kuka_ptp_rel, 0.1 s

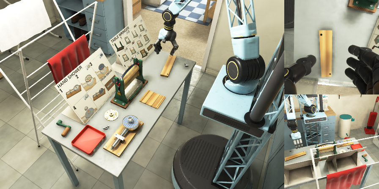R joints 46 32 25 118 -23 32 -12, 585 -238 193, 5 0 -100, 99 13 5, 69, tips 0 -48 176, 30 45 178, 0 45 179, -30 45 178. Torso joints 584. Camera 64 1009 1160, 34 -60 -73, -87 -49 0

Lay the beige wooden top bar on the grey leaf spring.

PTP_REL {A1 -0.21, A2 2.11, A3 -1.34, A4 -0.27, A5 -1.23, A6 -1.66, A7 -0.39}
GRIP(70.3)
